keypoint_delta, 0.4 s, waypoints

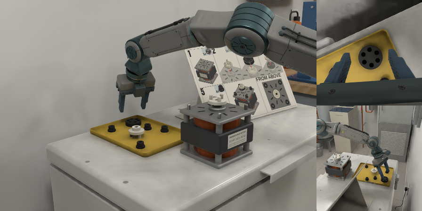R -91 356 1185, -17 89 42, 92 0 38, 64. Camera 423, -1 29 96, 100 2 0

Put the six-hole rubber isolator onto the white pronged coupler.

R500547500501500502501499502
